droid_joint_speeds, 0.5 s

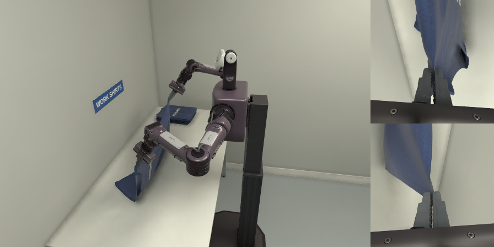R joints 87 89 -65 122 -73 1 17, 492 -334 1205, 57 18 -80, 76 26 60, 2. L joints 54 81 -51 122 -65 -14 15, 498 292 1089, 51 -17 -85, -80 29 -53, 4. Torso joints 831. Base. Camera -23 1327 1909, 21 -86 -47, -97 -22 -4

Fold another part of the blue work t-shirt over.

[-0.07, 0.08, -0.03, 0.11, -0.09, 0.07, -0.04, 1.00, -0.08, 0.03, -0.06, 0.04, -0.07, 0.04, -0.03, 1.00, 0.000, 0.000, 0.000, 0.000]
